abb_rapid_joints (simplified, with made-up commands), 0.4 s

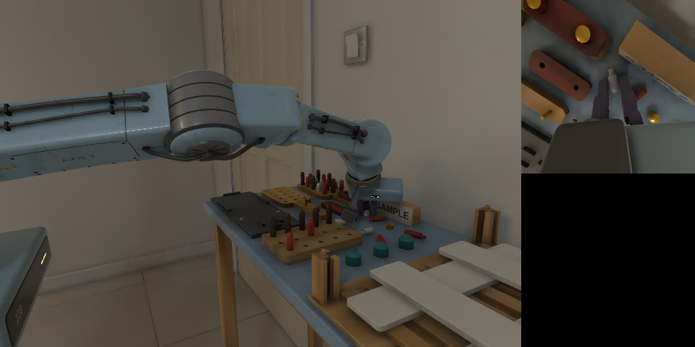R joints 22 81 58 45 -57 58 -54, 828 8 17, 35 36 -87, 72 -69 0, 15. Torso joints 500. Base. Camera 342 -554 278, 38 90 -23, 92 -40 -4
MoveAbsJ [21.9,81.3,57.8,45.2,-56.9,57.6,-53.8], v10, fine, tool0;
g_MoveTo 15.2;
Set_torso [499.9];
Set_base [0.0,0.0,0.0];

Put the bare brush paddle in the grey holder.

MoveAbsJ [20.1,77.2,56.4,45.7,-57.2,65.8,-59.7], v150, fine, tool0;
Set_base [0.0,-0.1,0.0];
